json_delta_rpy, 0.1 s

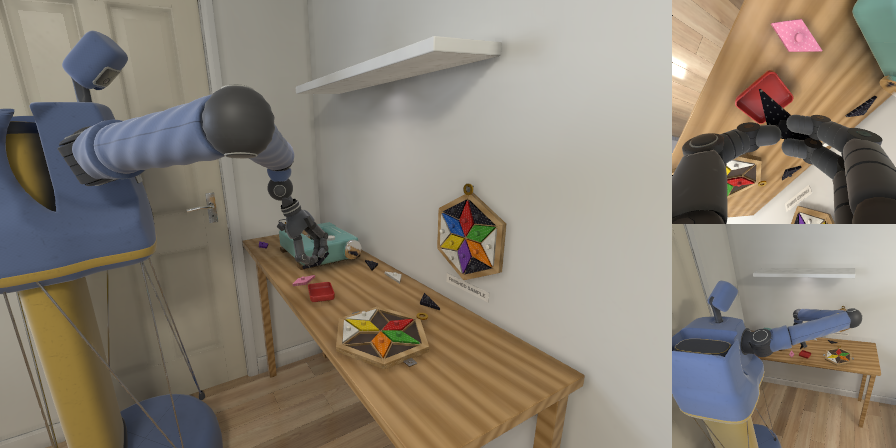R 621 -395 945, 37 -10 -92, 82 50 27, 3, tips 0 -15 159, 15 13 161, -15 8 158. Base. Camera 162 -1351 1355, 47 84 -27, 87 -50 -4

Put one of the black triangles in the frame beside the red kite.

{"arm": {"position": {"x": 8.0, "y": -25.6, "z": -2.0}, "rotation": {"roll": 1.2, "pitch": 0.6, "yaw": -4.3}, "grip": 0.00}}
